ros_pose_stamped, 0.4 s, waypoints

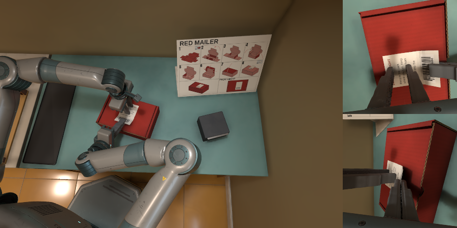R 544 3 905, 81 12 -57, -57 -8 -82, 0. L 616 13 896, 0 0 -100, -99 -14 1, 27. Base. Camera 394 -320 1759, 31 15 -94, 44 -90 0
right_pose: {position: {x: 0.5445, y: 0.0031, z: 0.9052}, orientation: {x: -0.670, y: 0.580, z: -0.303, w: 0.349}}
right_gripper: {position: 0.0002}
left_pose: {position: {x: 0.6159, y: 0.0135, z: 0.8955}, orientation: {x: 0.755, y: -0.656, z: -0.001, w: 0.003}}
left_gripper: {position: 0.0272}
base: {forward: 0.0000, left: 0.0000, turn_left: 0.000}

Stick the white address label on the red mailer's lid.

right_pose: {position: {x: 0.5288, y: 0.0010, z: 0.9202}, orientation: {x: -0.670, y: 0.580, z: -0.304, w: 0.350}}
right_gripper: {position: 0.0152}
left_pose: {position: {x: 0.6159, y: 0.0135, z: 0.8915}, orientation: {x: 0.755, y: -0.656, z: 0.000, w: 0.002}}
left_gripper: {position: 0.0270}
base: {forward: -0.0001, left: 0.0001, turn_left: 0.001}
